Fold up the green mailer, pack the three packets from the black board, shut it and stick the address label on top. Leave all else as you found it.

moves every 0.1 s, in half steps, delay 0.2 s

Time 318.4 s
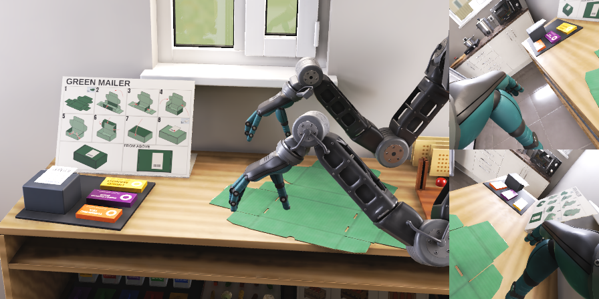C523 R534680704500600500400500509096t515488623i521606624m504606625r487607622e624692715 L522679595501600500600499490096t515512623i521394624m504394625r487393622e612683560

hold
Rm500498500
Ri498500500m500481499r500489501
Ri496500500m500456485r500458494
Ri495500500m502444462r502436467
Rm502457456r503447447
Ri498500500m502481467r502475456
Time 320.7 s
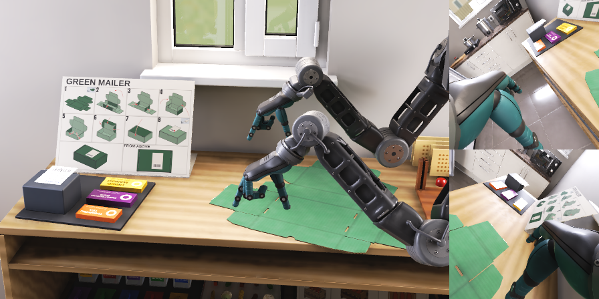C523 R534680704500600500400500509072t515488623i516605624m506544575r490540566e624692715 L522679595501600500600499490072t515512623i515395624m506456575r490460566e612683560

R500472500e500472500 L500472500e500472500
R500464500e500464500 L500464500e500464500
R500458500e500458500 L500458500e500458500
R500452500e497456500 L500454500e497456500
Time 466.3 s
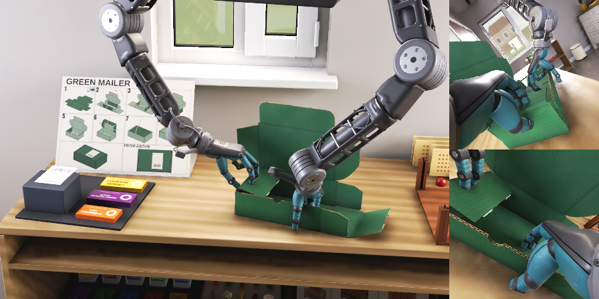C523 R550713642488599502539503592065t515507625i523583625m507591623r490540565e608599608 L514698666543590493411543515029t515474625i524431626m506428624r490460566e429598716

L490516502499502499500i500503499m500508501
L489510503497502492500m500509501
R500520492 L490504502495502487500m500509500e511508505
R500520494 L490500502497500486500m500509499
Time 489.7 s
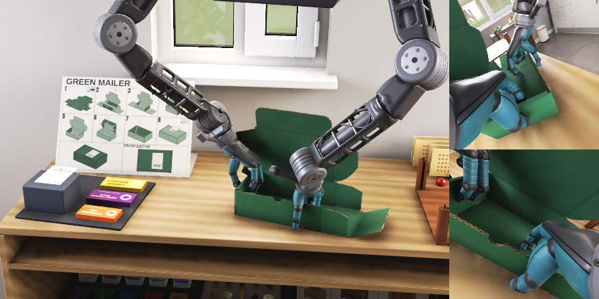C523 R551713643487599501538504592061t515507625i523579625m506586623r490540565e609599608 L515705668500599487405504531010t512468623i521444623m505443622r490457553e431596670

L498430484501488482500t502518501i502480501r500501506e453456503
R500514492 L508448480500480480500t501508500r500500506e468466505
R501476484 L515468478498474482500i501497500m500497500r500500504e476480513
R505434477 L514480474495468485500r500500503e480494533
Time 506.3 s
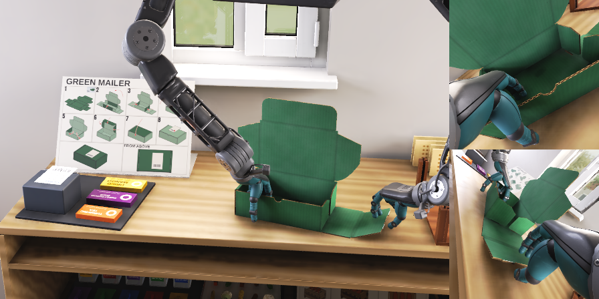C523 R604708633486592536438464570031t515524625i523570626m506570625r490540566e646587619 L525713652509599491461495408073t514498624i524409626m507410625r490460566e451599655

R503514500
R500524500
R483516509
R471498513
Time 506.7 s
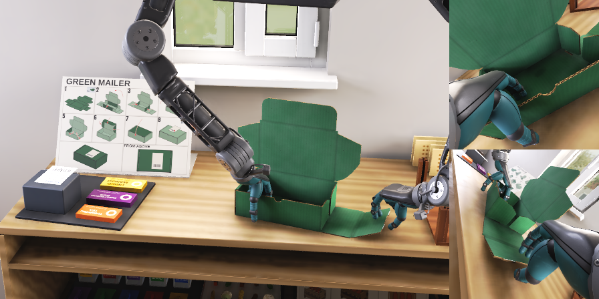C523 R604709633486593535438464570031t515524625i523570626m506570625r490540566e646588619 L525713652509599491461495408073t514498624i524409626m506410625r490460566e451599655

R462480514499498499500
R461466507497494497500
R459456505499492499500
R462450508500488500500
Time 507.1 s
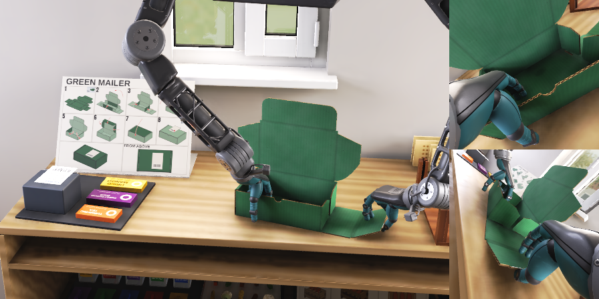C523 R599711635486593535438464570032t514523625i523570626m506570625r490540566e645589619 L525713652509599491461495408073t514498624i524409626m506410625r490460566e451599655

R466448509500484500500
R468448511500480500500
R465450514500480500500t501502500
R459454517500480500500 Lm501488503
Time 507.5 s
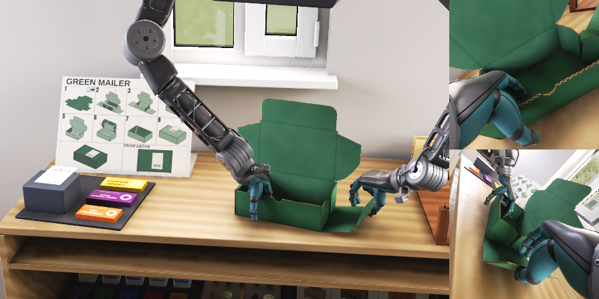C523 R589699636484593533431466564033t514523625i523570626m506570625r490540566e651581618 L525713652509599491461496408073t514498624i524409626m506410625r490460566e451599655

R455458518500484500500t502503499
R454464520500488500500e506488497
R450470521t502503499e496496490
R447476524500496503500e488506489
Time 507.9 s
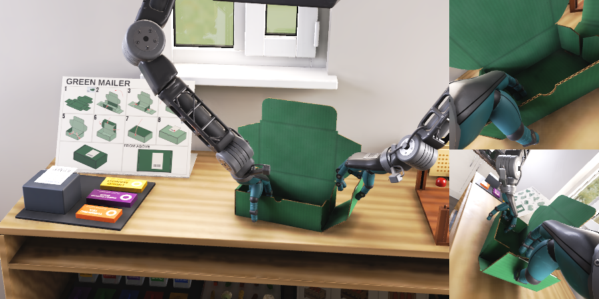C523 R580689639480593530422467554033t514522625i523570626m506570625r490540566e657575619 L525713653509599491461496408073t514498624i524409626m506410625r490460566e451599655

R444484527
R444492527t501503500
R443500525 Lm502488503
R444510527
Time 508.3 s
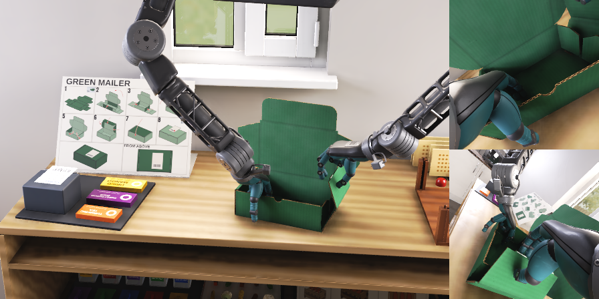C523 R568684644478593529421466551032t516523624i523570626m506570625r490540566e655576617 L525713652509599491461496408073t514498624i524409626m506410625r490460566e451599655

R448522525t500502500
R455528521t499501500
R472518515
hold
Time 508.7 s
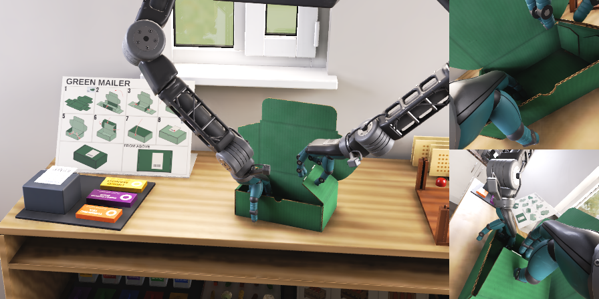C523 R556686649478593529421466551031t516524624i523570626m506570625r490540566e647583615 L525713652509599492461496408073t514498624i524409626m506410625r490460566e451599655

hold
hold
R539478491493504507500i500499500
R577456480488508516500t500506499i500496499m500497499r500500499
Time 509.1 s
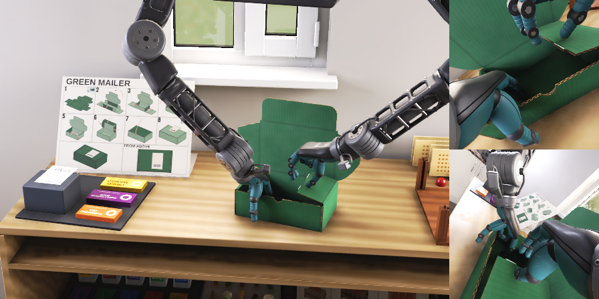C523 R552688651478593529421466551030t515525624i523570626m506570625r490540566e644586614 L525713653509599491461496408073t514498624i524409626m506410625r490460566e451599655

R598456472489508514500t501512497i500493498m500494498r500500497
R595468469495504509500t502519495i499490498m500490497e559438523
R597480465499502504500t501512497i499494499m500494499r500500497e544444517
R598488461500500503500t499490503i501504502m500503502r500500502e534452516
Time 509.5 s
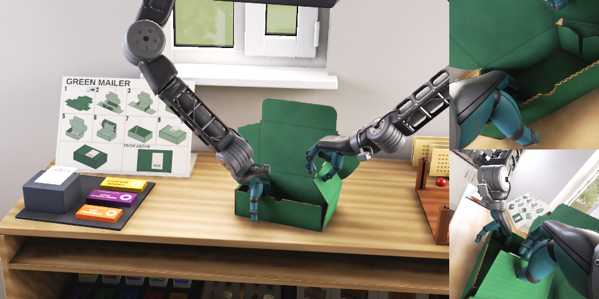C523 R565681647472593524426463556022t515530623i523566625m506568624r490540565e656577620 L525713653509599492461496408073t514498624i524409626m506410625r490460566e451599655

R598498458502496504500i501507502r500500503 Lm501489503
R594510454503494506500t499486503
R588532457506496506500
R576554464506498506500e486540509
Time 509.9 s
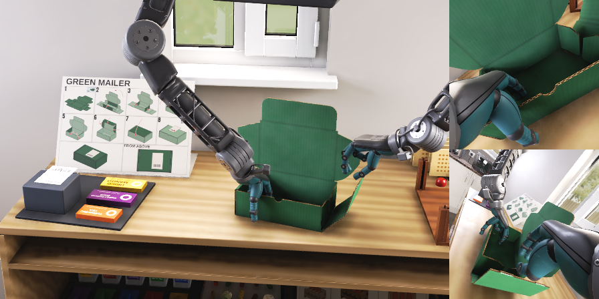C523 R585678638469592523427461556019t515532624i524565625m506566625r490540565e664566623 L525713652509599491461495408073t514498624i524409626m506410625r490460566e451599655

R545578479504500507500e469576521
R518588495504500507500e457594528
R502558504504500504500e467564521
R500520503
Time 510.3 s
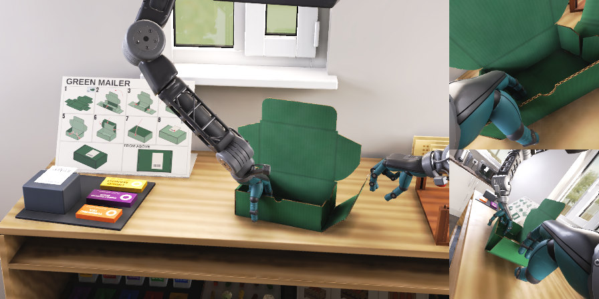C523 R600687631465590526428456553026t515526624i524567626m506567625r490540566e661574626 L525713653509599492461496408073t514498624i524409626m506410625r490460566e451599655

hold
hold
R478502512e502506510
R452502524e499514521
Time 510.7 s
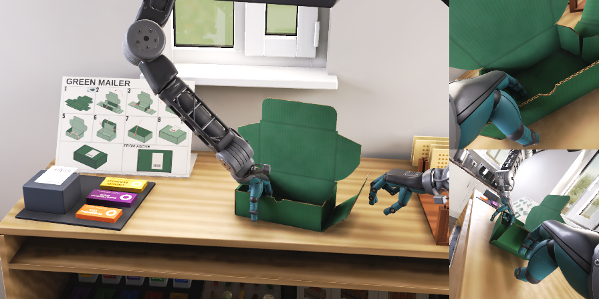C523 R600697631462588528429453552026t515526624i524567626m506567625r490540566e657582629 L525713653509599491461495408073t514498624i524409626m506410625r490460566e452599655

R443498528503500503500e496516521
R448492522503500506500
R451488522506500508500
R452488521509500511500
